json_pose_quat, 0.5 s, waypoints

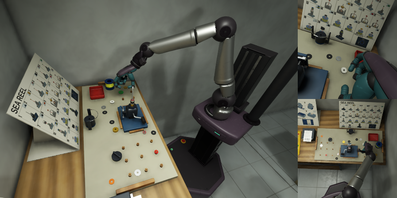R 462 -355 977, 14 22 -97, 84 -54 0, 21, tips 17 22 107, 17 72 108, 6 43 74, -10 40 66, -22 39 59. Base. Camera 809 232 1484, -52 -57 -64, -79 61 9
{"arm": {"position": [0.462, -0.355, 0.977], "rotation": [0.064, -0.869, -0.477, -0.114], "gripper": 0.021, "thumb": [0.017, 0.022, 0.107], "index": [0.017, 0.072, 0.108], "middle": [0.006, 0.043, 0.074], "ring": [-0.010, 0.040, 0.066], "little": [-0.022, 0.039, 0.059]}, "base": [0.000, 0.000, 0.000]}

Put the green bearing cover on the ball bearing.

{"arm": {"position": [0.440, -0.440, 0.906], "rotation": [0.061, -0.875, -0.468, -0.112], "index": [0.016, 0.072, 0.108], "ring": [-0.010, 0.041, 0.066], "little": [-0.021, 0.039, 0.058]}}
